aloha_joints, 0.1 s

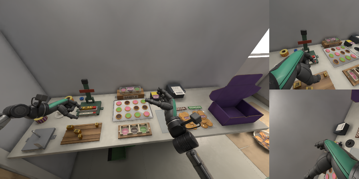R joints -22 15 -9 132 -36 -14 144, 455 -142 274, 71 68 17, 70 -71 -9, 96, tips 15 -12 123, 21 106 124, 4 106 125, -13 107 122, -28 104 102. L joints 10 62 -15 105 83 -45 24, 487 255 153, -3 -62 -79, -100 1 3, 30, tips 15 -16 125, 15 -78 125, 6 -43 74, -10 -40 66, -21 -39 59. Torso joints 326. Base. Camera 109 -9 594, 77 -9 -63, -11 -99 1
[0.173, 1.080, -0.259, 1.828, 1.457, -0.791, 0.423, 0.31, 0.015, -0.016, 0.125, 0.015, -0.078, 0.125, 0.006, -0.043, 0.074, -0.010, -0.040, 0.066, -0.021, -0.039, 0.059, -0.379, 0.253, -0.162, 2.308, -0.629, -0.250, 2.509, 1.00, 0.015, -0.012, 0.123, 0.021, 0.106, 0.124, 0.004, 0.106, 0.125, -0.013, 0.107, 0.122, -0.028, 0.104, 0.102, 0.326, 0.000, 0.000, 0.000]

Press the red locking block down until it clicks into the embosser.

[-0.015, 1.161, -0.128, 1.886, 1.603, -0.732, 0.360, 0.31, 0.015, -0.016, 0.125, 0.014, -0.078, 0.125, 0.006, -0.043, 0.074, -0.010, -0.040, 0.066, -0.021, -0.039, 0.059, -0.378, 0.253, -0.162, 2.308, -0.628, -0.251, 2.509, 1.00, 0.015, -0.012, 0.123, 0.021, 0.106, 0.124, 0.004, 0.106, 0.125, -0.013, 0.107, 0.122, -0.028, 0.104, 0.102, 0.326, 0.000, 0.000, 0.000]
